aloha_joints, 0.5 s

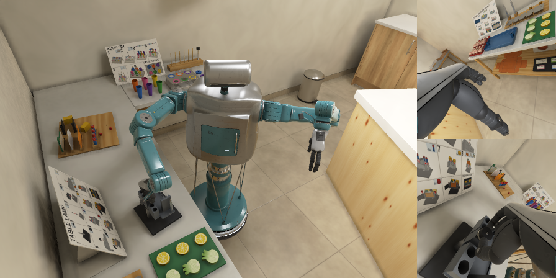R joints 111 18 -120 63 105 -109 168, 537 -256 147, 0 -1 -100, -64 -77 1, 10, tips 17 29 106, 18 63 108, 6 45 62. L joints 132 109 -81 136 95 -93 27, 309 420 302, 0 0 -100, -100 0 0, 96, tips 15 12 123, 21 -106 124, 4 -106 125. Torso joints 283. Base. Camera 1208 108 1129, -74 -12 -66, -18 98 3
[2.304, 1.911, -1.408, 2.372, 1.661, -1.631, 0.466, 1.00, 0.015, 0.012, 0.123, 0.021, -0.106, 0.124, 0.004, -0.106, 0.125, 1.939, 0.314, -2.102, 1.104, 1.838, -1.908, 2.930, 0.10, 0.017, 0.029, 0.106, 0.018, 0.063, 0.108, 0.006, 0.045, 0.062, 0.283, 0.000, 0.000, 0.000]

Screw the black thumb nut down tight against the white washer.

[2.302, 1.914, -1.411, 2.376, 1.659, -1.628, 0.466, 1.00, 0.015, 0.012, 0.123, 0.021, -0.106, 0.124, 0.004, -0.106, 0.125, 2.054, 0.462, -2.139, 1.580, 1.487, -1.698, 2.498, 0.16, 0.016, 0.024, 0.107, 0.018, 0.068, 0.108, 0.006, 0.045, 0.063, 0.284, 0.000, 0.000, 0.000]
